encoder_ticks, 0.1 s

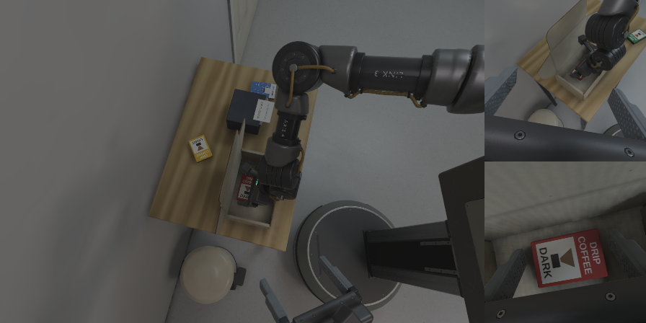R joints 75 24 -122 98 -51 -51 -5, 534 -222 32, 51 -13 -85, -25 -97 0, 97. L joints 90 30 -74 140 -65 -27 -67, 445 14 403, 41 -68 -61, -91 -29 -29, 110. Torso joints 888. Base. Camera 525 -33 953, 2 -29 -96, -100 1 -2
2898,2319,658,3168,1470,1473,1991,97,3074,2395,1208,3637,1311,1741,1281,110,888,0,0,2048

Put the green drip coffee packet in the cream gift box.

2927,2325,688,3238,1362,1467,2082,100,3074,2395,1208,3638,1311,1741,1281,110,888,0,0,2048
